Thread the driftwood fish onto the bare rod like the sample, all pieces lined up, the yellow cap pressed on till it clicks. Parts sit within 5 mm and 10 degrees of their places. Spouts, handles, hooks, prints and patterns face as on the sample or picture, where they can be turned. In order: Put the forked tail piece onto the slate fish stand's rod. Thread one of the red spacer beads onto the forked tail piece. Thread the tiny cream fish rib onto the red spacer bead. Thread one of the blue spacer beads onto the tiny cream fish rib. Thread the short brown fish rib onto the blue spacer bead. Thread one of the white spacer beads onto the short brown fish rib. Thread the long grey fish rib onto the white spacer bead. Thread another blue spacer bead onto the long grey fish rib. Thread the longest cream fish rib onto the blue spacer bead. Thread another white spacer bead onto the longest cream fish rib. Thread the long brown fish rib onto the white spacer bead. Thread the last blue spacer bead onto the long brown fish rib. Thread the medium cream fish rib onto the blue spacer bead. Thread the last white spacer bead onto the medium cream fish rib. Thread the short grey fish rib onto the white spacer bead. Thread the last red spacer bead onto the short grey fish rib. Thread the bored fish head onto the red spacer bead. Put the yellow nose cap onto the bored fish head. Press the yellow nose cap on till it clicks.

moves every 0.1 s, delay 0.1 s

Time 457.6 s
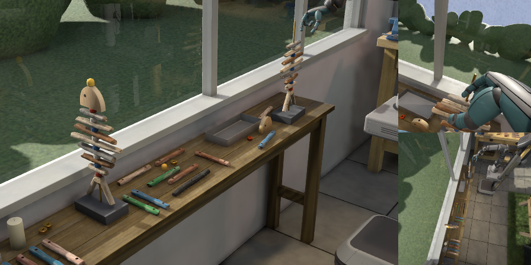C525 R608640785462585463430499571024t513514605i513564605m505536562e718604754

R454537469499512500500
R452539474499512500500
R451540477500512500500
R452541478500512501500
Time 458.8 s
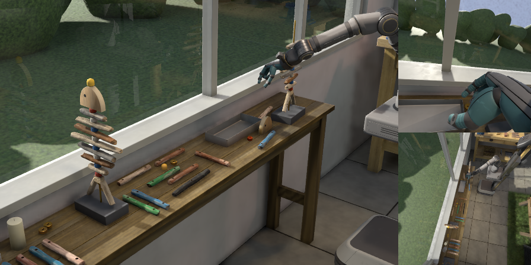C525 R563690758451585482467501594024t513514605i513564605m505536562e671623743

R490560474500512501500
R494561475500512501500
R495561476500512501500
R494559478500510500500
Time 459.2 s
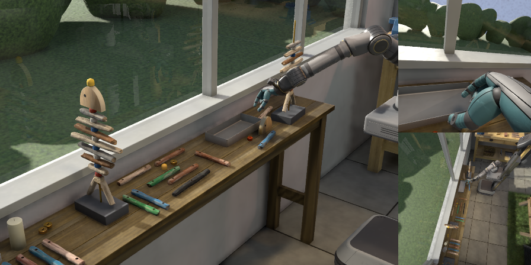C525 R560712749448585490481500598024t513514605i513564605m506536562e662638733

R494554482500507500500
R495544488500504500500
R496532494
R498518498
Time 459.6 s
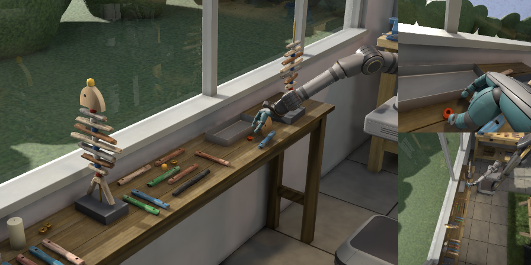C525 R558727744448585494488500599024t513514605i513564605m505536562e658651729

R499507500
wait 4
R500499501
hold
hold
R500499500
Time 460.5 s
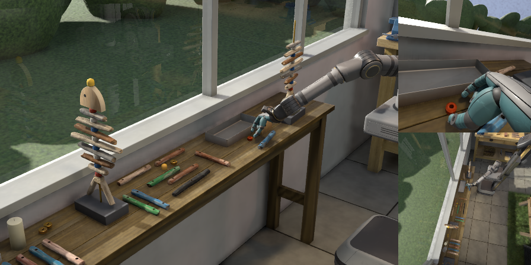C525 R557731744448585494488500599024t513514605i513564605m505536562e656655729

hold
hold
hold
R496507500t500505500i500495500
R491514500
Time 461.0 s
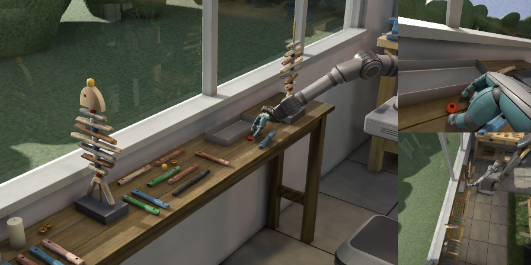C525 R557730743448585494488500599024t513514605i513564605m505536562e656655729

R490516500t500505500i500494500
R493512500t500505500i500494500
R497506500t500505500i500494500
Rt500505500i500494500
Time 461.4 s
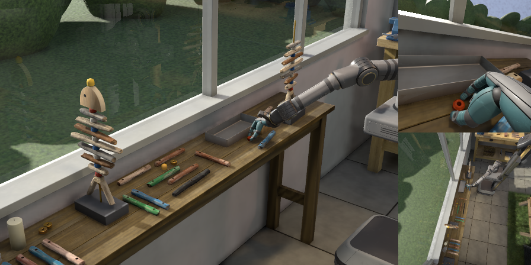C525 R554736743448585494488500599012t513521605i513556606m506536562e654664731

Rt500505500i501494500
Rt500501500i500498500
Rt500505498i501494498m500500499
Rt500510497i501490496m500500497
Rt501513496i502488495
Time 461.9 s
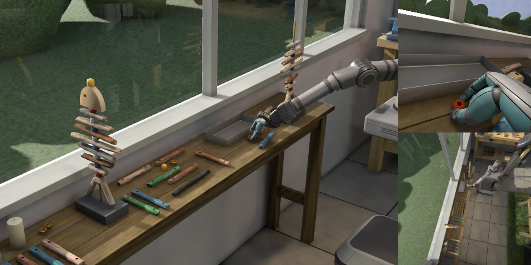C525 R554736743448585494488500599010t513523605i513553606m506536562e654664731

R500497501i502489496m500500497
R500487501i502489497m500500497
R500474501
R502457503m500500497
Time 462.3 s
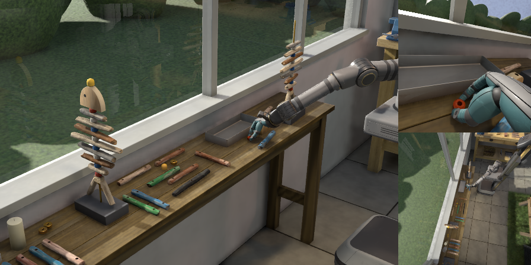C525 R554734743448585494488500599008t513524604i513552605m506536558e655661731

R504445508
R507438514500498500500
R510437519500496500500i501487496m500500498
R512438523500495500500
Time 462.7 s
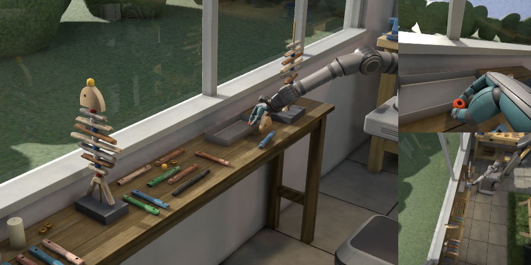C525 R555717745447585493487500599008t513524604i513553605m506537556e657649731

R513440526500494500500
R514441529500493500500i502488496m500501498
R515442530500493500500
R516442532500493500500
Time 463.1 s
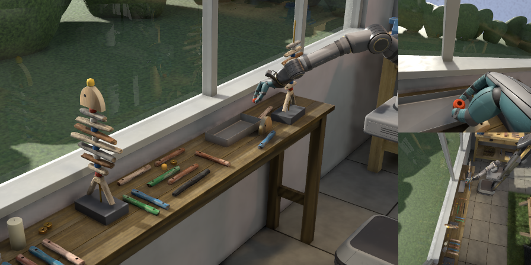C525 R560693755448585489479500598008t513524604i513552605m506537553e668627739

R516443532500493500500
R517444534500493499500
R518445534500493499500
R520446535500493500500
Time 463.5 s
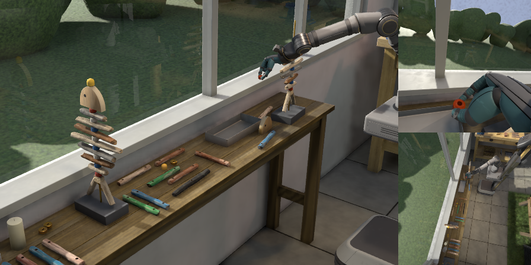C525 R565675764449585485471500596008t513524604i513552605m506538553e675618745

R522447534500493500500
R526448535500493500500
R528449534500493500500
R531450533500493500500
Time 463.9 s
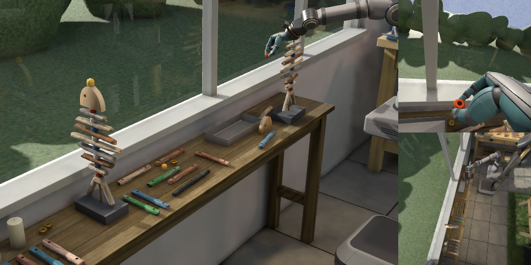C525 R574654778451585480462500593008t513524604i513552605m506538553e688610754

R533451532500492500500
R536454533500493500500
R538457533500493500500
R538462532500494500500
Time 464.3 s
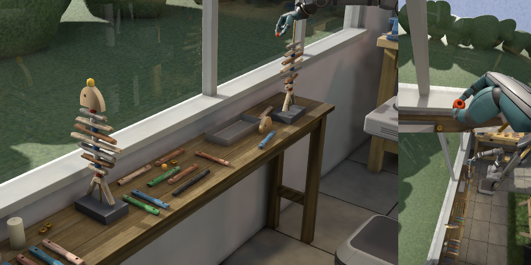C525 R586637789452584475454500589008t513524604i513552605m506538553e699606757

R537469530500495499500
R532479525
R525487519500498500500
R515494512500499500500
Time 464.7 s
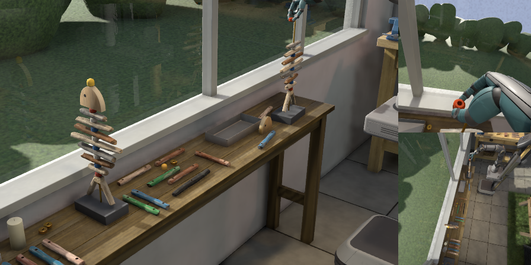C525 R599627799454585473449500586008t513524604i513552605m506538553e706605757

hold
hold
hold
hold
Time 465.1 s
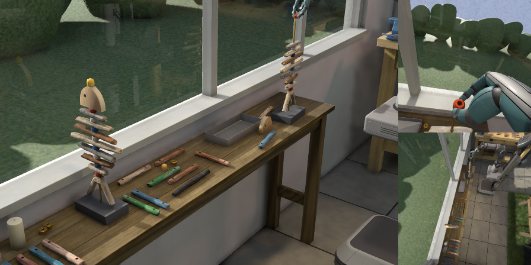C525 R602626800454585473449500586008t513524604i513552605m506538553e707604757

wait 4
R499503501
R498505502
R499506502
R500505501
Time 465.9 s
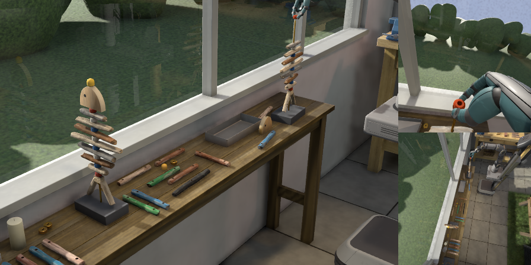C525 R601627801454585473449500586008t513524604i513552605m506538553e707604757

R500504501
R500504501
R500505501
R500505501
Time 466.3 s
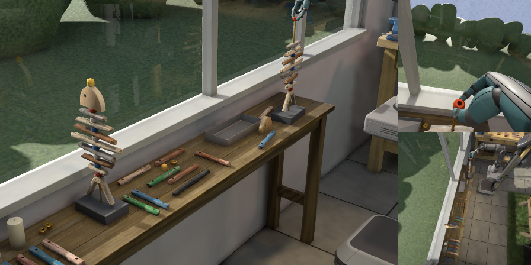C525 R601628801454585473449500586008t513524604i513552605m506538553e707604757

hold
R500502501
hold
hold
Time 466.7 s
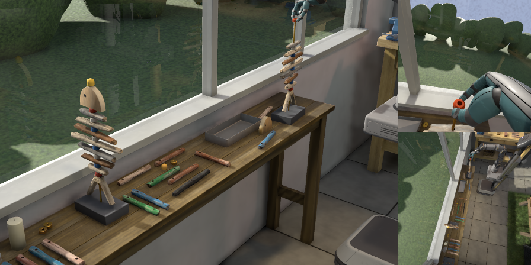C525 R601630801454585473449500586008t513524604i513552605m506538553e707604757

hold
R500507501
R500517501
R500529501
R500536501
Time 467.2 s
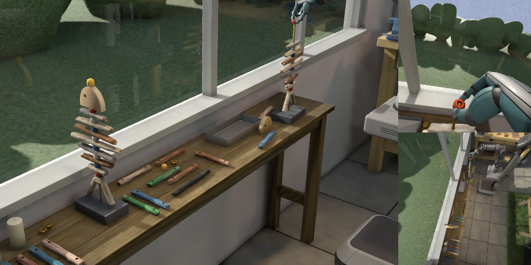C525 R601632801454585473449500586008t513524604i513552605m506538553e707604757

R501538500
R501536500
R501529501
R500521501
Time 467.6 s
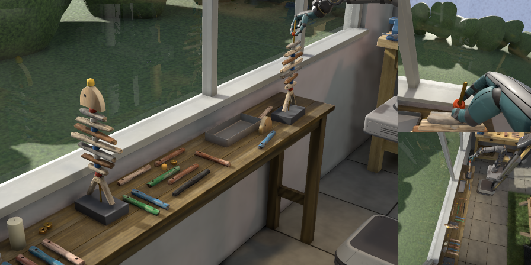C525 R601645801454585473449500586008t513524604i513552605m506538553e708604757

R500512501
hold
hold
hold
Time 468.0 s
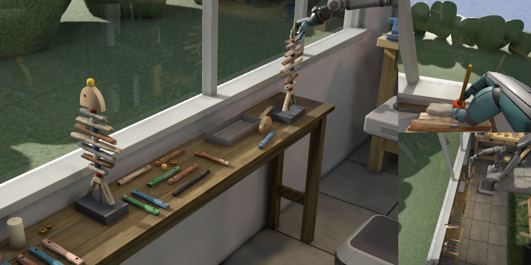C525 R601651801454585473449500586008t513524604i513552605m506538553e708604757

R500501501t501509498i501491497
R500502501t500503499i500497499
Rt500499500i500501500
Rt500499500i500501500
R500501501t500498500i500502500
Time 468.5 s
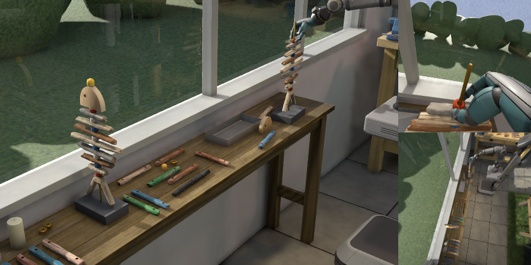C525 R601651801454585473449500586011t513522604i513554605m506538553e708604757

R501499502t500498500i500502500
R507491505t500494500i500507500m500500502
R514481508t500494500i500508500m500499505
R522474506t500496500m500500505
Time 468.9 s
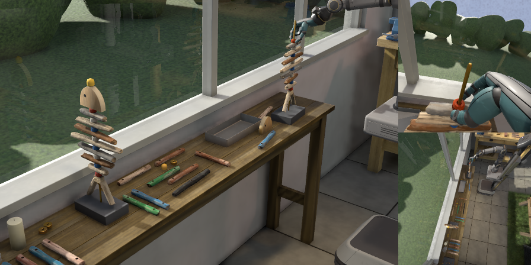C525 R602651801454585473449500586015t513520604i513557606m506538553e708604757

R524473499500499500500m500500505
R520481481501498498500m499500505
R511493462502497497500
R499507448503495496500
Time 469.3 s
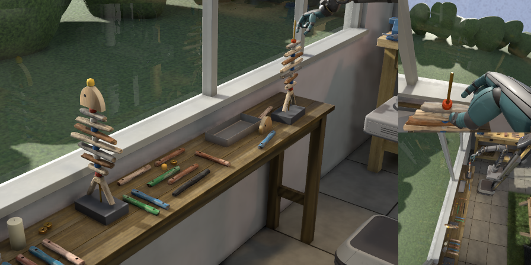C525 R609642800455585473448500585021t513516604i513563605m505537560e715604755

R488518444503494495500m500500501
R478528448503493494500
R469535454504493494500
R463540463504493495500
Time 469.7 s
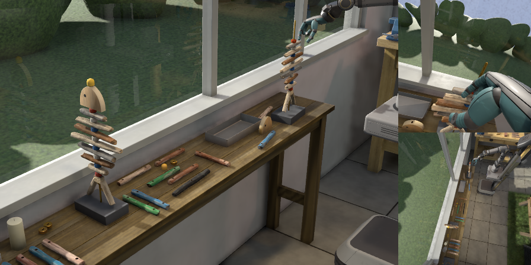C525 R605649779463589473442500581022t513516604i513563606m505537562e714604753

R460543469504493495500
R459547474504493495500
R461550477504493495500
R464553481504493496500
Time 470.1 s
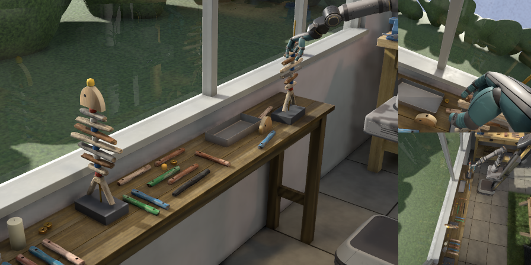C525 R591665768472593476435500576022t513516604i513563606m505537562e698606756

R468556484504493496500
R474559487504493496500
R479562491505493496500
R483564495505493496500
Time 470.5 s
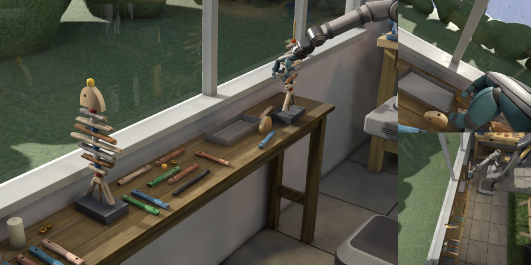C525 R581683763478595478429500571022t513516604i513563606m505537562e685611756

R486564500505493496500
R488561507504494497500
R490555512503495498500
R493543515502497499500
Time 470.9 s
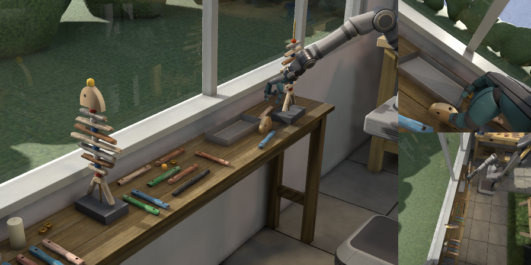C525 R575708763486597482423500564022t513516604i513563606m505537562e669623755

R496530515
R498515511501500500500
R500506506
R500501502
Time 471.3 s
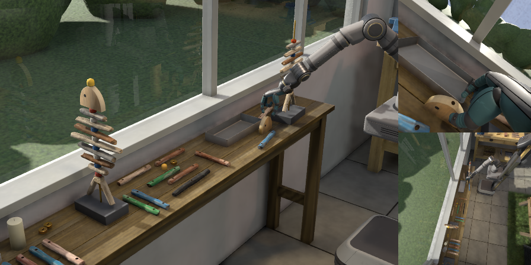C525 R574719767487598484422500562022t513516604i513563606m505537562e666627755

hold
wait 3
R501498501
hold
hold
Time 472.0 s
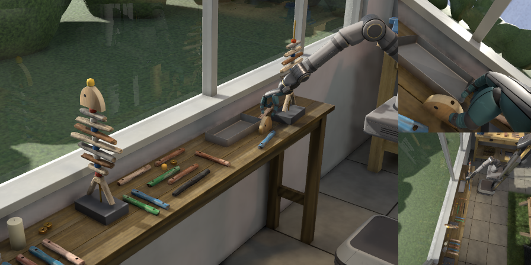C525 R574719767487598484422500563022t513516604i513563606m505537562e665627755

hold
R499501500500496500500
R497503499500492500500
R496508498500492500500
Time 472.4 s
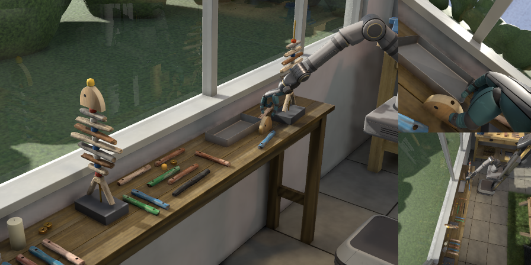C525 R573719767488598484419500559022t513516604i513563606m505537562e665628757

R497512498
R498517497
R498519497
R499516497
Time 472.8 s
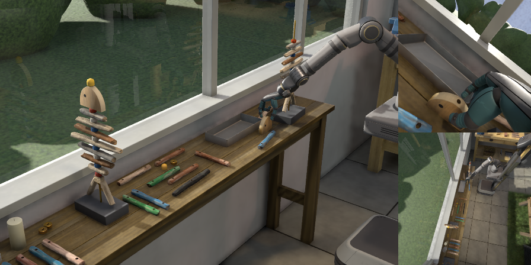C525 R572724766488598483417500556022t513516604i513563606m505537562e663630757

R499511498
R500506500
hold
Rm500500501
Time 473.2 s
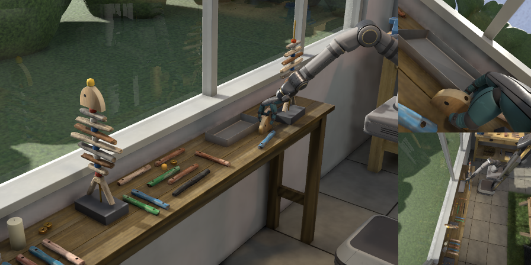C525 R572727765488598483417500556022t513516604i513563606m505537561e661633755

hold
hold
Rm500500501
hold
hold
Rm500500501
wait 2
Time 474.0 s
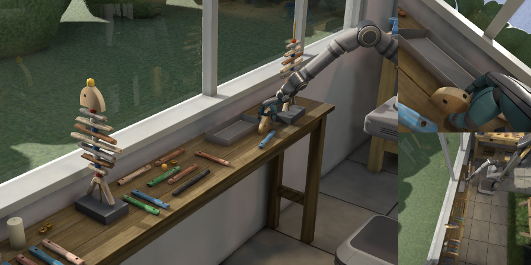C525 R572728765488598483417500556021t513516604i513563606m505536563e661633755

Rt500505500i500494500
hold
Ri500494500
Rt500504500i500494500
Ri500494500
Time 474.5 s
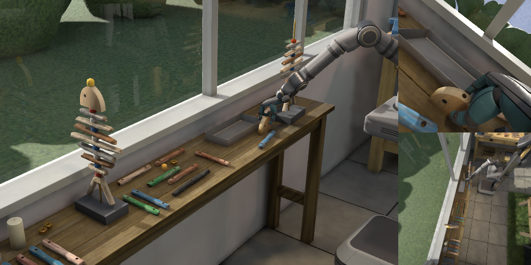C525 R572728765488598483417500556014t513520604i513558606m505536563e661633755

Rt500504500i500494500
Rt500504500i501494500
Rt500504500i501494500m500500499
Rt500502500i501496499
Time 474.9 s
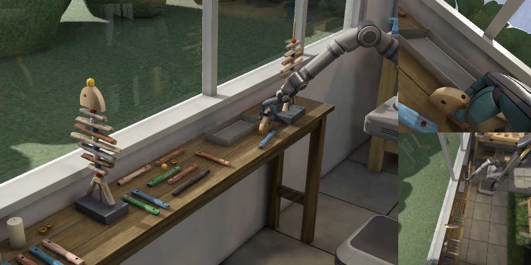C525 R572728765488598483417500556008t513524605i513551606m505536563e661633755

Rt500506498i501492497m500500498
Rt501512496i502489495m500500497
Rt501513496i501489495
R500495499t501514496i501488496m500500497
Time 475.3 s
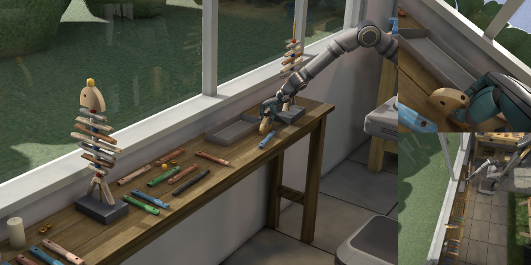C525 R572728765488598483417500556006t513524604i514549605m505536561e661633755

R498484496t501513497m500500497
R497470492
R496454488m500500497
R498444488
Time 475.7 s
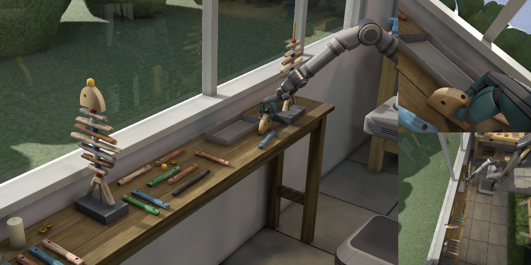C525 R571722763488598483417500556006t513525604i513549606m505537557e664629756

R502438489
R507436494i502487495m500500498
R511436498
R514436502
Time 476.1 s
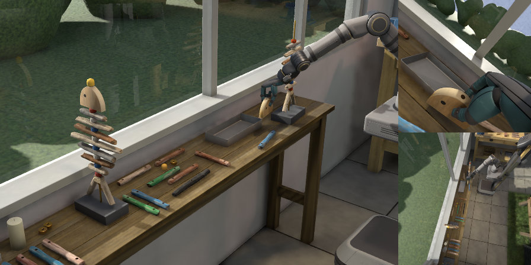C525 R571703760488598483417499556006t513525605i513549606m505537555e670622758

R515437506m500501498
R515437508
R515437510
R516438511
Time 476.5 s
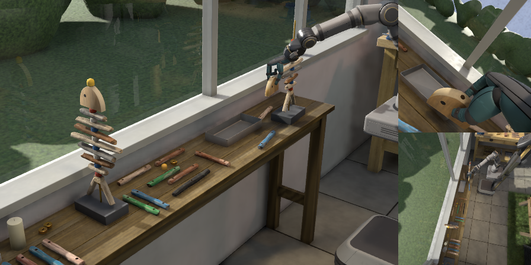C525 R576680761488598483417499556006t513524605i513549605m505538553e681614759

R516438513
R516438515499501500500
R515438517
R515440520
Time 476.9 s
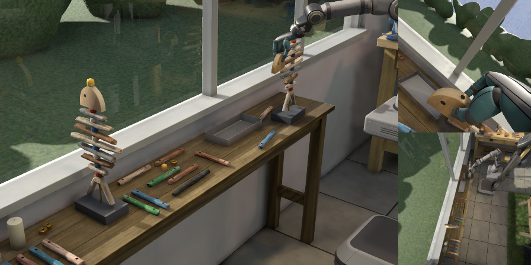C525 R582658765488598483417500556007t513524605i513549605m505538553e689610760

R515441523
R515443527
R515445531
R516450537
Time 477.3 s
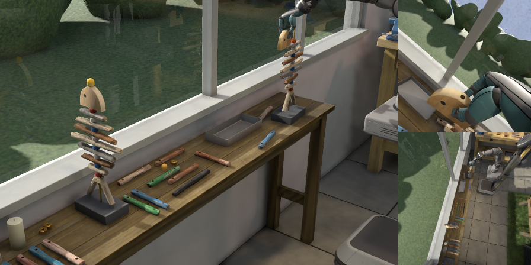C525 R587637772488598483418500557007t513524605i513549605m505538552e692609761

R519457543
R521466547
R524477548
R522488544
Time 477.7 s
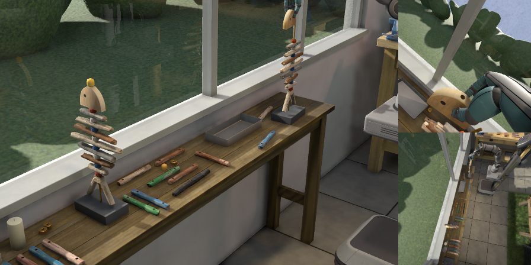C525 R593621786488598482418500557007t513524605i513549605m505538552e691610765

R519495535
R513500524
R507501513
hold
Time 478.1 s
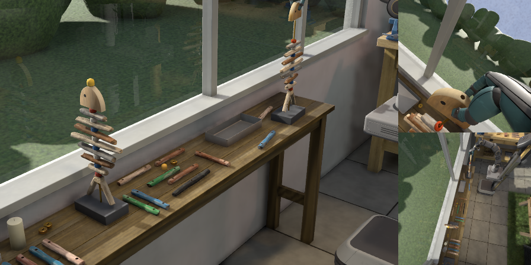C525 R600617799488598482418500557007t513524605i513549605m505538552e693610768

hold
hold
R501501503500503499500t502513496i502489496
R502502506500505499500
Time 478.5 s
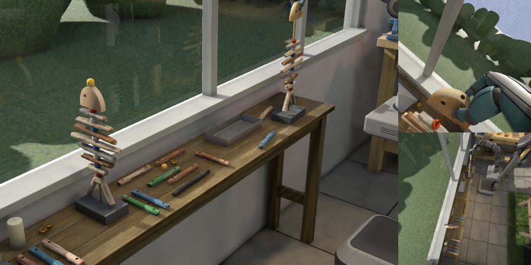C525 R601618800488598483418500557007t513524605i513549605m505538552e693610768

R502503506500505499500
R501503504
R501503502
hold
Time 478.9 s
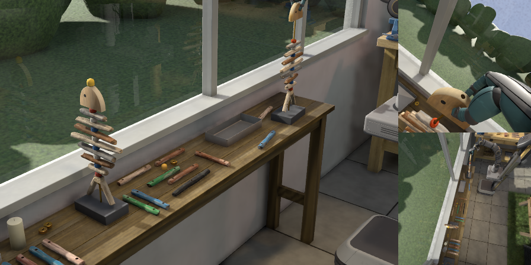C525 R601619802488598483421501561006t513525604i513550606m505538552e693609768

R501503501
R500504501
R500505501
R500505501
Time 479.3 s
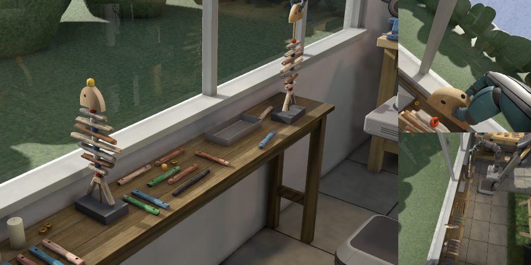C525 R602620802488598483421501561006t513525604i513550606m505538552e694609767

hold
hold
hold
R501507501
R501515501
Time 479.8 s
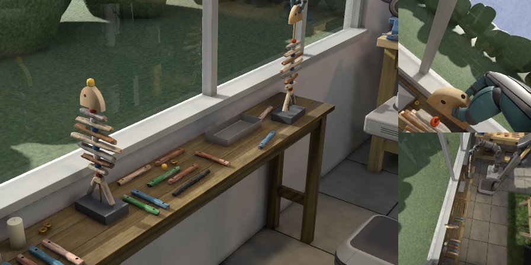C525 R601621802488598483421501561006t513525604i513550606m505538552e695609767

R501524501
R500529501
R500530501
R500528500
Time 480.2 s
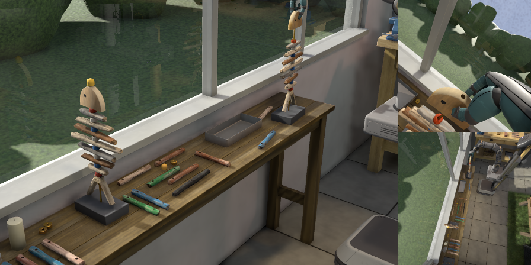C525 R601630802488598483421501561006t513525604i513550606m505538552e698607765

R501524500
R501518501
R501511501
hold
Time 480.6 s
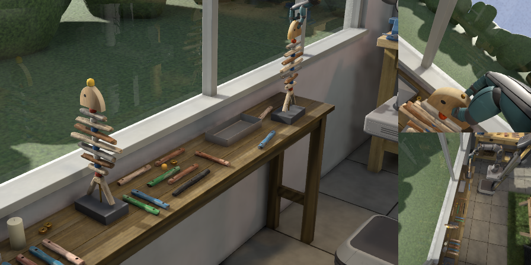C525 R602638802488598483421501561006t513525604i513550606m505538552e700607764

hold
hold
R500500501t501509497i501491497
R500501501t500503499i500497499
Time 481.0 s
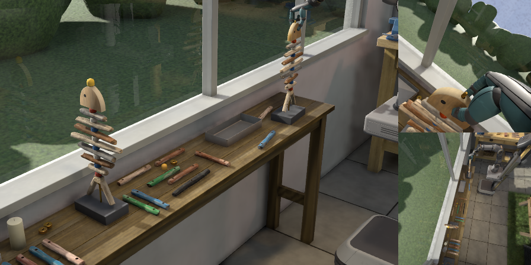C525 R602639802488598483421501561006t513525604i513550606m505538552e700606764

Rt500499500i500501500
Rt500499500i500501500
Rt500498500i500502500
R501498502t500498500i500502500
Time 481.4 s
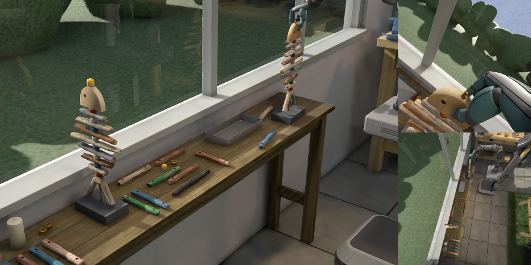C525 R602639802488598483421501561009t513523604i513552606m505538552e700607764

R504491507t500495500i500507500m500500501
R508482513t500490500i500512500m500500502
R510474512500499500500t500492500m500499506
R509471505t500496500m500500505
